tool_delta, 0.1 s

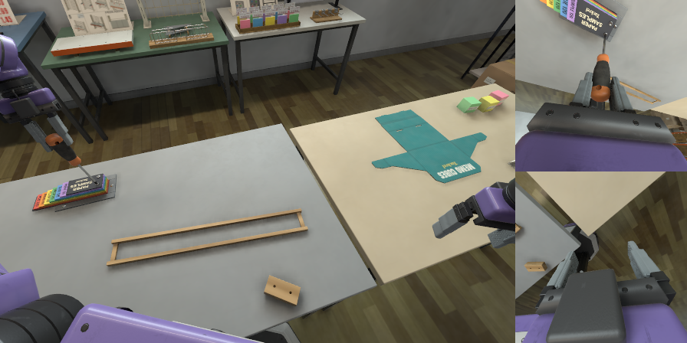R 415 429 180, 0 100 0, 98 0 -19, 94. L -504 405 412, 20 92 -33, 85 0 52, 33. Base. Camera 1448, 0 78 62, 100 0 0

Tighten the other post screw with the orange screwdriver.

R501499500500500500500 L503500503506500513467
